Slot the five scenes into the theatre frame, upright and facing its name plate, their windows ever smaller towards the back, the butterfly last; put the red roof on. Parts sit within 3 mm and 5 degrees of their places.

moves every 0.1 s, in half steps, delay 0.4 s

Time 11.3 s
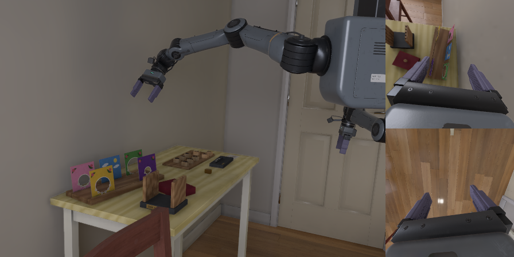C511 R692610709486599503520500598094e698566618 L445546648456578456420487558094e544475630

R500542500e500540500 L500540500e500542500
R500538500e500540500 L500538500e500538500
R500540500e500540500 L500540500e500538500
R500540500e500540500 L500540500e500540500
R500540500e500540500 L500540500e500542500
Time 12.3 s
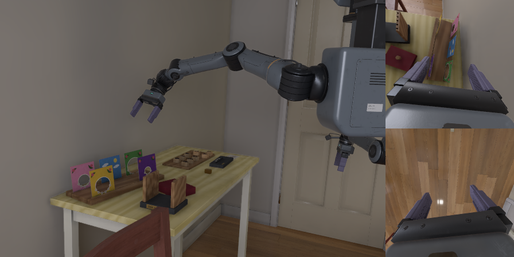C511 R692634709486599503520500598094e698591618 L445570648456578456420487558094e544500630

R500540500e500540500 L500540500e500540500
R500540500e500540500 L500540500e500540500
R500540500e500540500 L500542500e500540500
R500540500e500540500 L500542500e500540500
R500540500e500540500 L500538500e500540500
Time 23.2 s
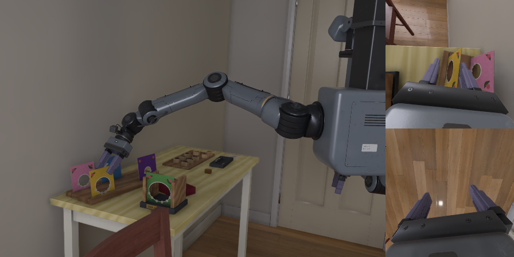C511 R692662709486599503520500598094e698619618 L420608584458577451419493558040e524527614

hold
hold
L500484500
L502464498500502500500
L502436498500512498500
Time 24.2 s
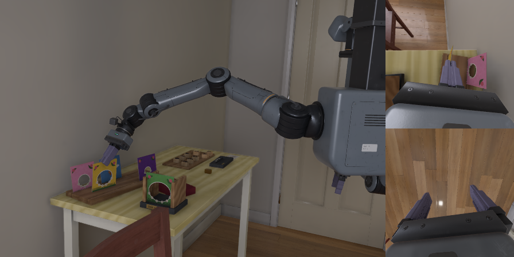C511 R692662709486599503520500598094e698619618 L420598584456577454423494563001e527522614

L582458479498556498500e567440505
L590476476496556498500e558444496
L594490476496556500500
L596498476498556498500
L598500476498556498500
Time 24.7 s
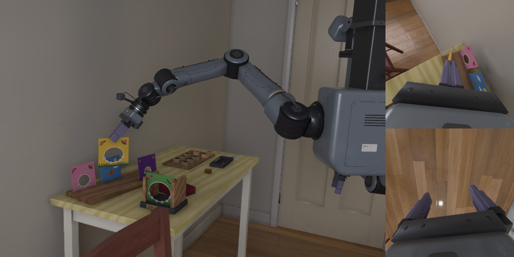C511 R692662709486599503520500598094e698619618 L431576581440577478461496592001e542504617

L598502476496556498500
L596504476496552498500e503450437
L590506478498546498500
L565514483500530498500
L537520490500512498500
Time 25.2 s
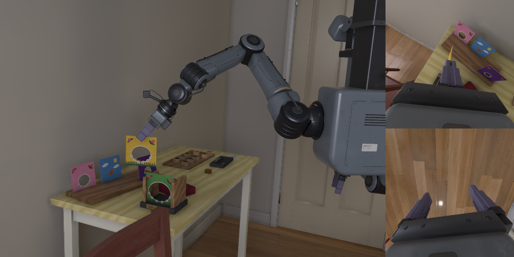C511 R692662709486599503520500598094e698619618 L457574574436576510514499599001e553490612

L515514494
hold
hold
L500502500
hold
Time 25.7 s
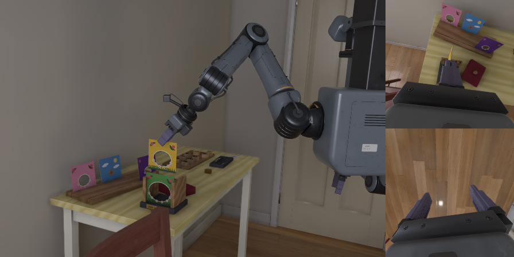C511 R692662709486599503520500598094e698619618 L475576570441576526541500591001e553481600

hold
hold
L500514500500502500500
L500526500498502500500
L500528500
L500528500
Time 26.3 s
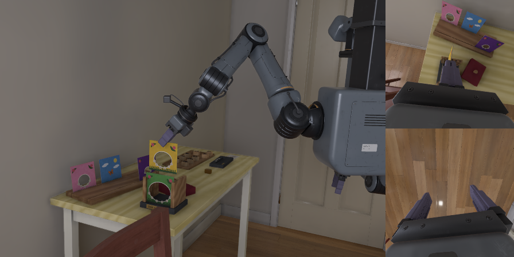C511 R692662709486599503520500598094e698619618 L475576570441577526540500591001e553481600

L500532498
L500538498
L500554500
L500570500
L500574500e446530482
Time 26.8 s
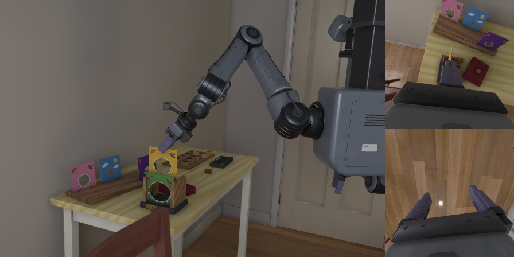C511 R692662709486599503520500598094e698619618 L475584570442577526541501591001e547484599

L502566500
L502546500
L500526500
L500512500
hold
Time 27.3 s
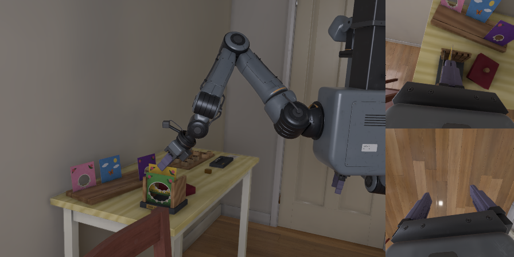C511 R692662709486599503520500598094e698619618 L475600570442577526541501591001e537490597

hold
L500500500500500500510
L500500500500500500509
hold
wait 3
L500492500
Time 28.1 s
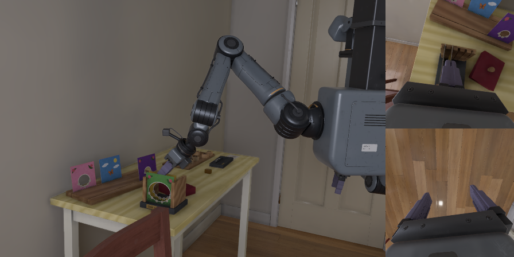C511 R692662709486599503520500598094e698619618 L475605570442577526541501591001e532494595

L500476500
L486458505502494500500
L461446512502482500500
L436456519502466498540
L414480527504454498540e539524568
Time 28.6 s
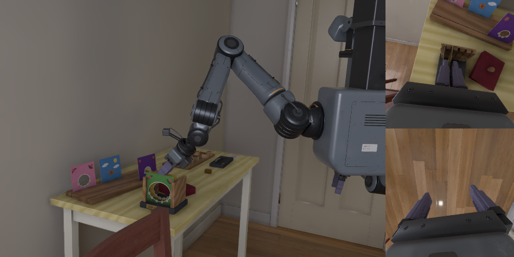C511 R692662709486599503520500598094e698619618 L475605570441577526541501591009e532493596

L401494531506446499540e522538560
L399498531506444501540e509544551
L399500531504444502540e496544539
L401502531504444502540e480544524
L401506531504444504540e467546510
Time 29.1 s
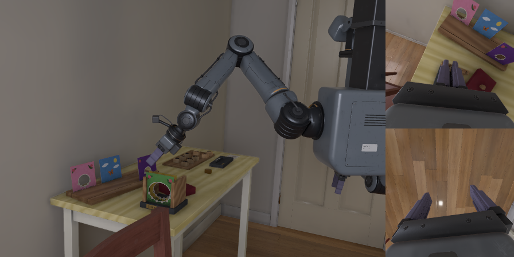C511 R692662709486599503520500598094e698619618 L462595574438577514519498598009e543493608

L401508531504444504529
L402510528504444504500
L403514530504444504500
L412516527504450504500
L426516522502458504500
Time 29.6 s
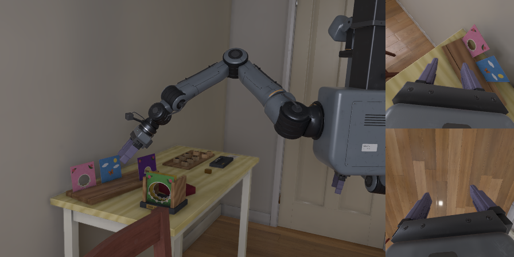C511 R692662709486599503520500598094e698619618 L432595583438577481463493593071e537508616

L436516521502466502500
L446512518502476502500
L455508515500486502500
L471504509
L488502503502500502500
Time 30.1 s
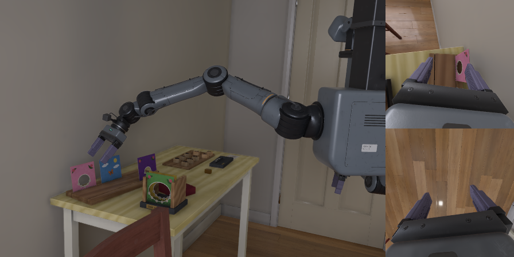C511 R692662709486599503520500598094e698619618 L410598591450576459427489568078e522523609

hold
hold
L498498502
hold
hold
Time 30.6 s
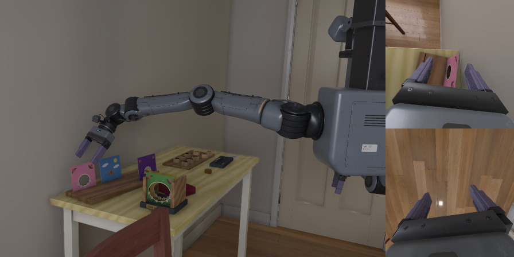C511 R692662709486599503520500598094e698619618 L400600593455576453419487558078e511539599

hold
L500518500
L500534500498500500460
L500538500498500500460
L500530500500500500460
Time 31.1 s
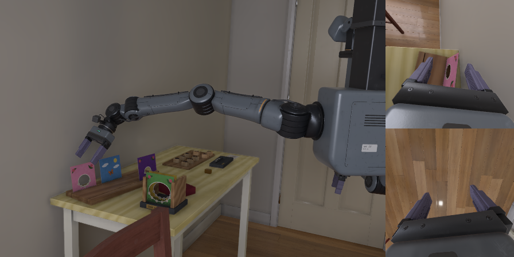C511 R692662709486599503520500598094e698619618 L400600594454576454420487558078e511538599

L500518500
L500510500500500500460
L500504500500500500463
hold
L500500498500500500467
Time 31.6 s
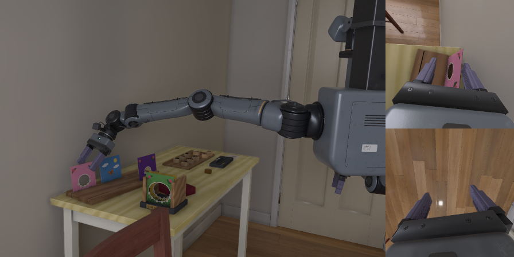C511 R692662709486599503520500598094e698619618 L400608594454576453420487558056e511544599

hold
hold
hold
hold
hold
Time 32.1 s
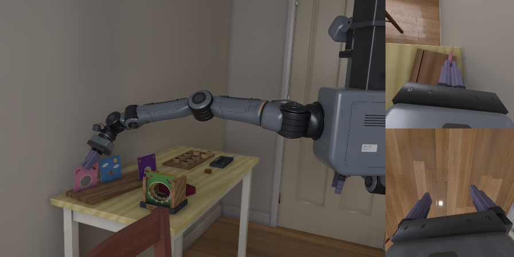C511 R692662709486599503520500598094e698619618 L400609594454576453420487558001e510544599

L502486500
L504466498
L506438499500506500500
L508416497500516498500
L510406497498528496500
L517406492498538496500
L539418488498542498500
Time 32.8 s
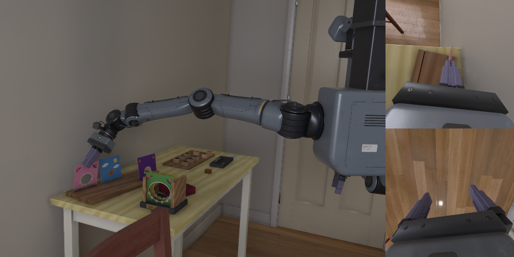C511 R692662709486599503520500598094e698619618 L401605593454576453420487558001e511541600

L562434481496544498500
L580456479496544496500
L590474476496542496500
L596488474496542498500
L598496474496544498500
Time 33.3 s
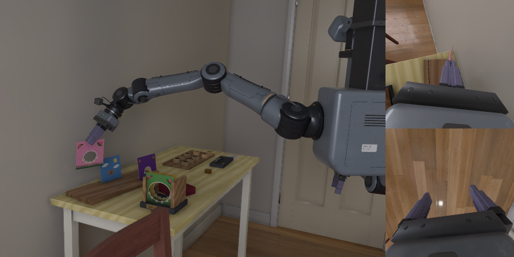C511 R692662709486599503520500598094e698619618 L406581592444576467439489579001e523515606

L596502476496544496500
L596504478494542497500e546458493
L596504478494542499500e541458484
L598504478496544498500
L598506476496544498500
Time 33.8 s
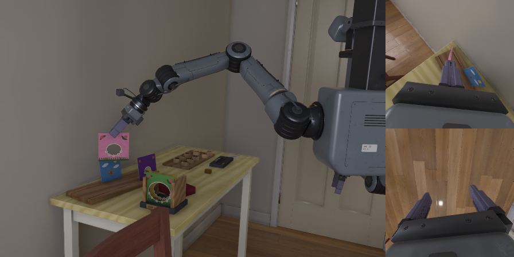C511 R692662709486599503520500598094e698619618 L430574585436576490477493597001e544497612

L598504478496544498500
L596506478496540498500
L588508479496532498500e515466456
L565514483498520498500
L537520490
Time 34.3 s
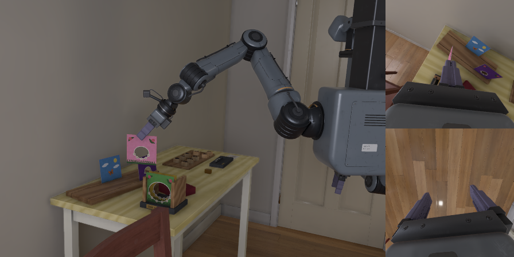C511 R692662709486599503520500598094e698619618 L457573579436576513518498598001e555485607

L514516497
L504506500
hold
hold
hold
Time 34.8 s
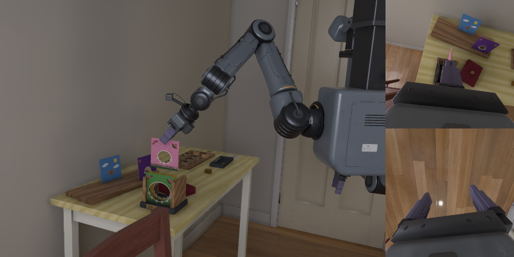C511 R692662709486599503520500598094e698619618 L476576574440576526541500591001e559478599

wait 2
L498514498500502500500
L498526498
L498528500
L500528500
L502532500
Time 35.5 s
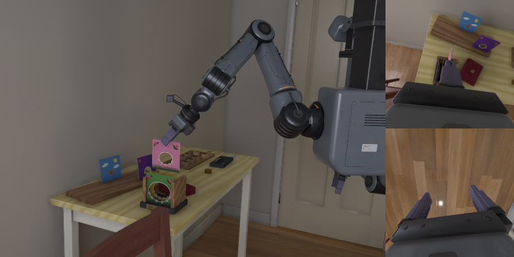C511 R692662709486599503520500598094e698619618 L477576574441576526541500591001e558479599

L502538500
L500554500
L500568500
L500574500e440532488
L500568500e446530486
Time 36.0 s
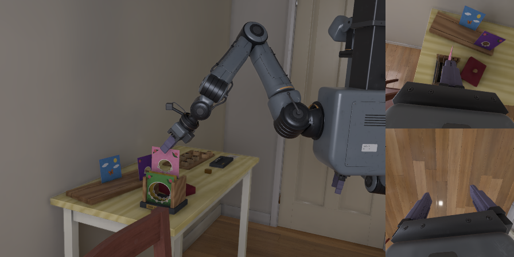C511 R692662709486599503520500598094e698619618 L477584574441576527541500591001e552481598

L500548500
L500526500
L500512500
hold
hold
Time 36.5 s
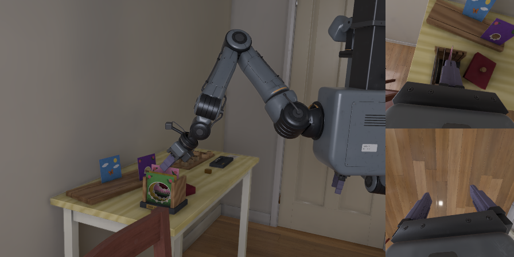C511 R692662709486599503520500598094e698619618 L476602574441576527542500591001e537489596

L502502500500500498510
L502502500500500498509
hold
hold
L498492500
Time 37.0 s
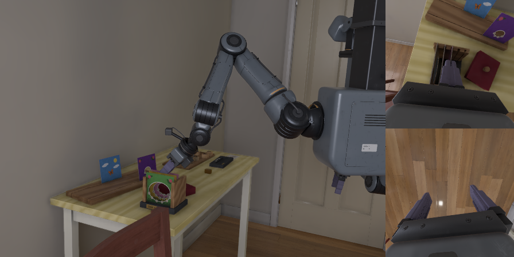C511 R692662709486599503520500598094e698619618 L476605574441576527542500591001e534491595

L498478500
L497460508500494500500
L491444525500484500500
L483452546500470500540e600486574
L476478563502456498540e604514592
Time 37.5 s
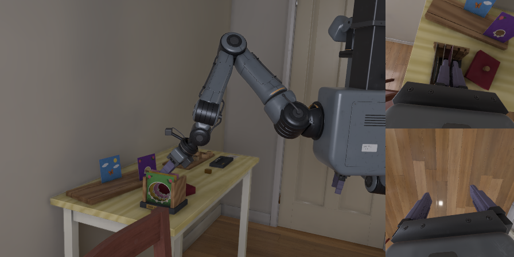C511 R692662709486599503520500598094e698619618 L477605574442577527542500591010e535491595

L472494575502448500540e602544606
L472500581502444502540e595558597
L473500583504442502540
L472502581504442500536
L472504581502442502500
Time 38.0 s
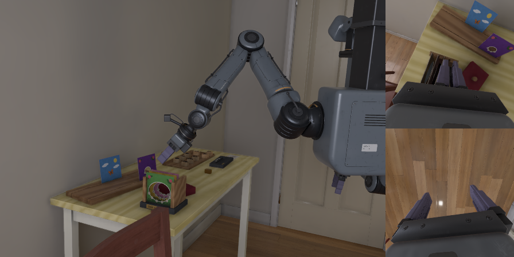C511 R692662709486599503520500598094e698619618 L473594583438577514521499598010e555488611

L472506581502444502500
L476510581504444502500
L476512579504442502500
L476516579502444502500
L478516579502450502500
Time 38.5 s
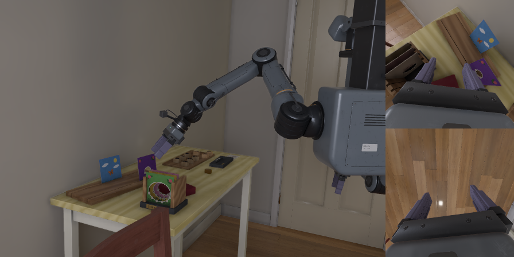C511 R692662709486599503520500598094e698619618 L465595606438577482469497595066e573503629

L481514568502460502500
L485510548500478500500
L491506527500492500500
L497504512
hold
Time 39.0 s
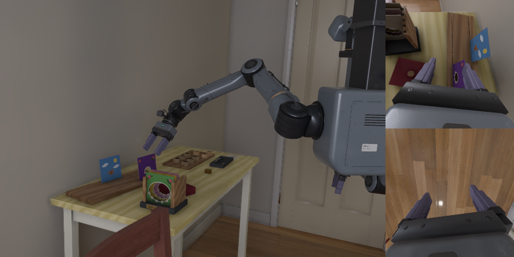C511 R692662709486599503520500598094e698619618 L459599628454577455426494566066e562514633

hold
hold
hold
L500518500
L500534500500500500466
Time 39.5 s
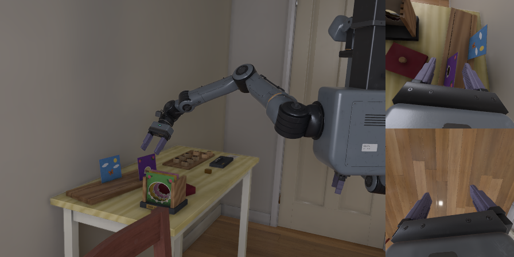C511 R692662709486599503520500598094e698619618 L457600635458576451419493558066e555519632

L500536498
L500528500500502500460
L500518500500500500460
L500512500500500500466
hold
hold
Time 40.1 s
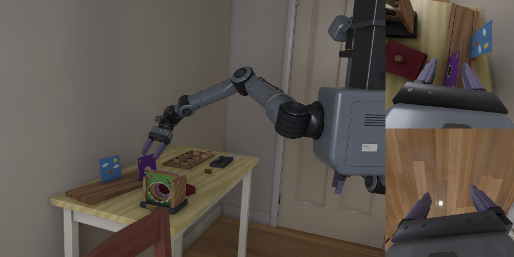C511 R692662709486599503520500598094e698619618 L457606635458576451419493558053e554521633

L500500500500500500488
hold
hold
hold
L500484498
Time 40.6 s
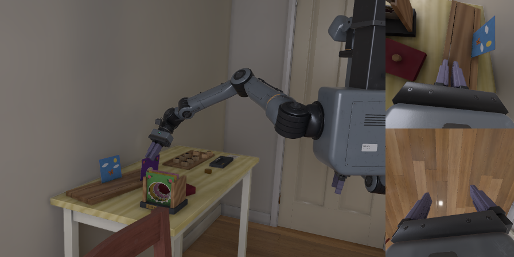C511 R692662709486599503520500598094e698619618 L457609635458576451419493559005e554523633

L502466498
L502440500500508500500
L504420500500518500500
L504406498500532498500
L505406491498544498500
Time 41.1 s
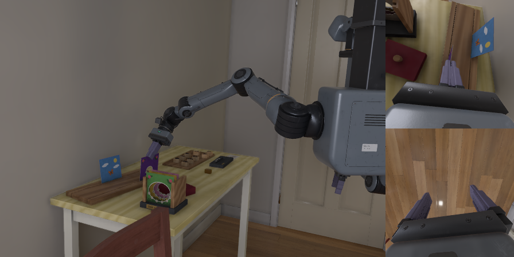C511 R692662709486599503520500598094e698619618 L457606635458576451419493559001e554522633

L511416471498548498500e566436481
L519432448498548498500e566438475
L525454429498550498500e562446473
L530472420496550498500e552454474
L531486416496548500500e535458472
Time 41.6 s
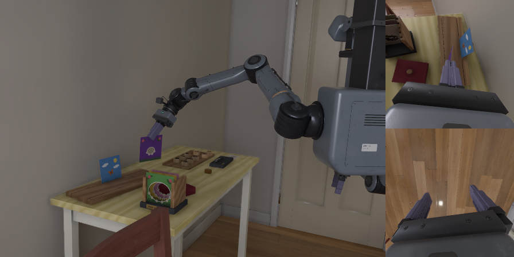C511 R692662709486599503520500598094e698619618 L458583633447577464439494579001e566509631

L531494414498548500500
L531500412498550498500
L531500414496550498500
L533500414496550500500e462442430
L533500414498550500500
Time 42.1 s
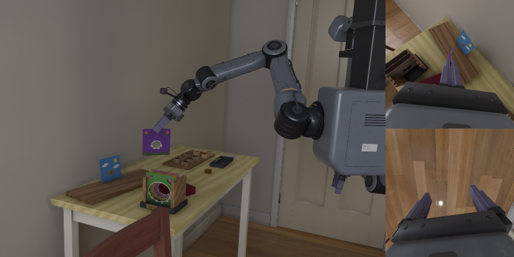C511 R692661709486599503520500598094e698619618 L466574610436576493486497599001e581492622

L533502416498546500500
L530506424496538500500e445464421
L520512446498524500500e454490463
L511516469e467504489
L505510487
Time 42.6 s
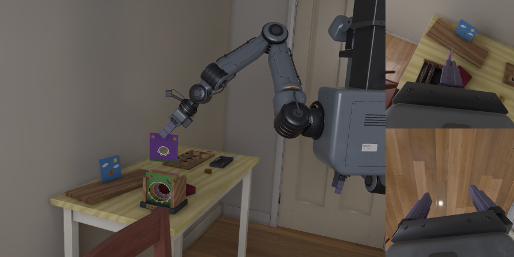C511 R692662709486599503520500598094e698619618 L474574589438577519527499596001e574479607

hold
hold
hold
L500500500
hold
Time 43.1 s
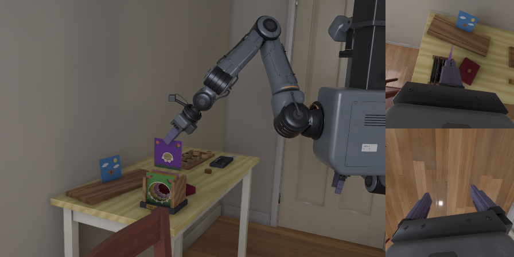C511 R692662709486599503520500598094e698619618 L479576578441577527541500591001e564475596

hold
L502514500498502500500
L502526500498502502500
L502530498498500502500
L502528498
L500532500
L500538500
L500554500
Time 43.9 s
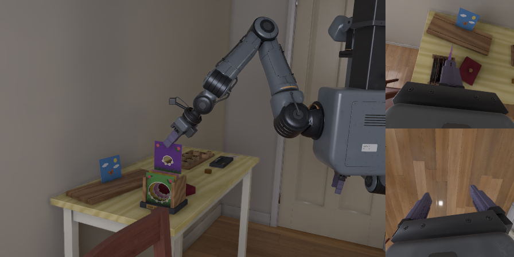C511 R692662709486599503520500598094e698619618 L479580578441576526542501591001e561476597

L500570500
L500574500e434532489
L500566500
L500546500
L500528500
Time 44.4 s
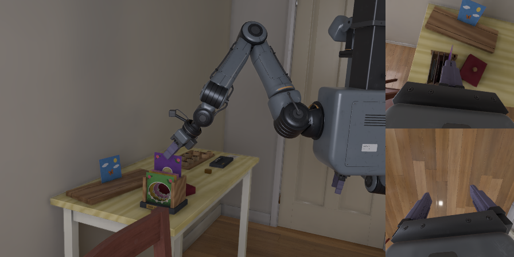C511 R692662709486599503520500598094e698619618 L479592578441576526542502591001e552480597

hold
hold
L500500500
hold
L500500500500500500510
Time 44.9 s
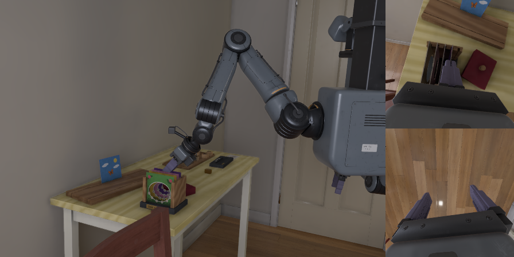C511 R692662709486599503520500598094e698619618 L479605578441576526542502591001e539488596

L500500500500500500509
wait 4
L500498500
L500484500
L498468502500498500500
L481452514502488500500
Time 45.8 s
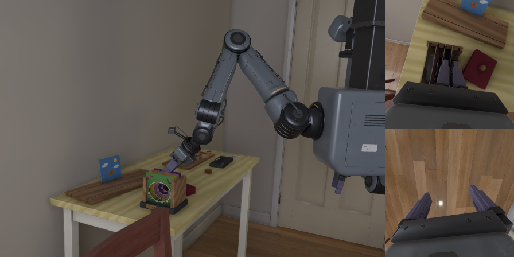C511 R692662709486599503520500598094e698619618 L479605578441576526542502591010e538488596

L463446526502476498540
L442464542504462498540e568514575
L425488552504450500540e549540583
L420500559506444499540e534552577
L420502561506442499540e518552560
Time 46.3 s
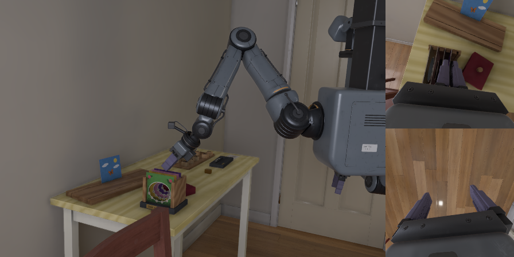C511 R692662709486599503520500598094e698619618 L477599579440576524538501592010e545485599

L420502559506442501540e501548544
L421502557504444504531e481548530
L421506557504444502500
L424510558506444503500
L423512556506444503500
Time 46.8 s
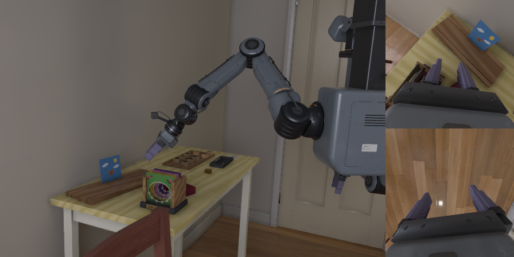C511 R692662709486599503520500598094e698619618 L458594593436577499494496600047e557495618

L427514556504446504500
L433514553502452504500
L439514551502458504500
L450512539502470504500
L463508530502484504500
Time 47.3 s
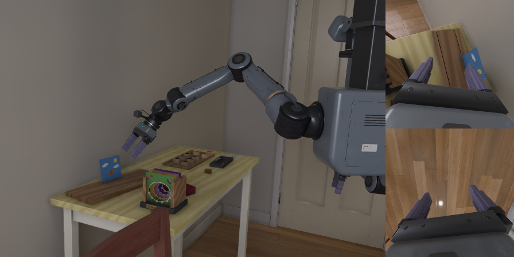C511 R692662709486599503520500598094e698619618 L437596609443577470444491582078e546509623

L478504520
L491502509
hold
hold
hold
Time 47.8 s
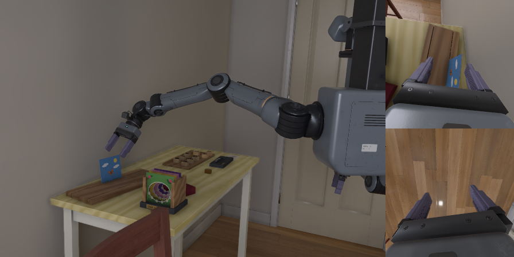C511 R692662709486599503520500598094e698619618 L422600621455576453419487558078e528530619

L500516500
L500534500500500500460
L500538500500500500460
L500528500500500500460
L500518500
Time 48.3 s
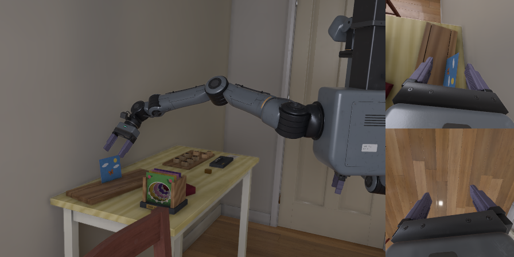C511 R692662709486599503520500598094e698619618 L421601622454576454420487558078e527531618

L500510502500500500460
L500504502500500500460
L500502500500500500472
L500500500502500500462
hold
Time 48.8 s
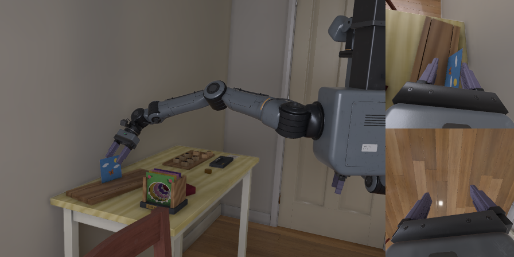C511 R692662709486599503520500598094e698619618 L421608622454576453420487558047e526536618

hold
L500500500
hold
hold
L502484498
